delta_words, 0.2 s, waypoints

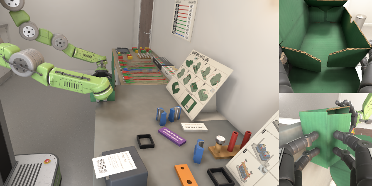R -175 441 955, -16 47 87, -9 -88 46, 27, tips 18 -20 146, 18 23 147, -18 22 147, -18 -20 146. L -206 472 1146, 17 32 -93, -98 0 -18, 126, tips 19 81 143, 18 -80 143, -18 -81 143, -18 80 143. Base. Camera 1353, 3 41 91, 100 -7 0

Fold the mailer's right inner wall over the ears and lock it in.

R right 2 down 22 away 2 tipaway 0 close 9t500500500i500496499m500496499r500500500 L near 1 tipaway 0t500498501i500502501m500500500r500501500 B500500500
